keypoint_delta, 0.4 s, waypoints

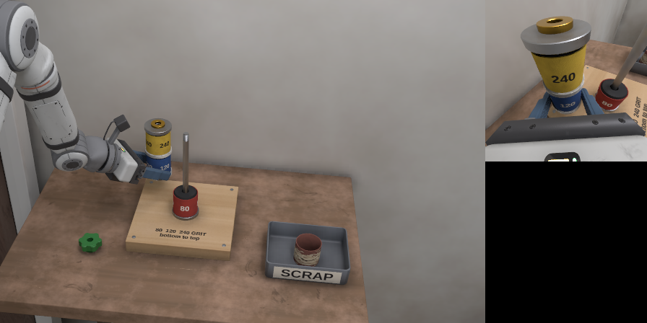R -143 818 1107, 72 50 48, 55 0 -83, 57. Camera 1695, 3 58 81, 100 -6 0

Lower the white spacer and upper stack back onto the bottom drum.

R507346491516499477487499522
